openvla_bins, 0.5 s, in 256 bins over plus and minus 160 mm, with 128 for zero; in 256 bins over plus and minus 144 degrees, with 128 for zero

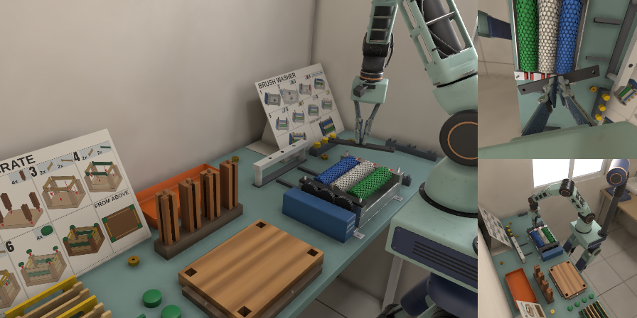R 380 -68 1229, 0 89 45, -92 -18 34, 6. Base. Camera 654, 0 -89 -45

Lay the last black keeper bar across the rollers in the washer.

156 153 131 128 143 135 0 128 128 128
